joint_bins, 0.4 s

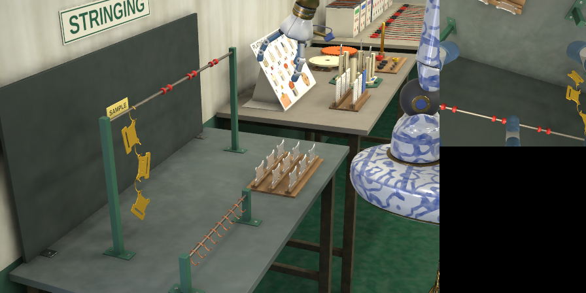R joints -8 -12 9 111 -7 63 -57, 422 88 409, 35 -4 -94, 21 98 4, 120, tips 0 -68 147, 59 34 147, -59 34 147. Torso joints 510. Base. Camera -136 1674 855, 40 -83 -38, -91 -42 -4

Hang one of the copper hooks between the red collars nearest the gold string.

124 156 142 151 128 65 164 168 128 134 128 119 123 128 137 123 128 128 128 128 128
